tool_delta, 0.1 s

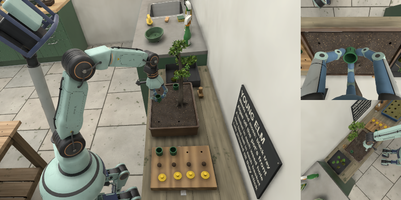R -49 750 832, 7 100 -1, 54 -3 84, 30, tips 0 -24 146, 19 11 146, -20 12 146. Base. Camera 911, -8 68 73, 99 12 0

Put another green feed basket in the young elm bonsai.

R530556500499501500485t500513495i486491493m515491493 B500500500
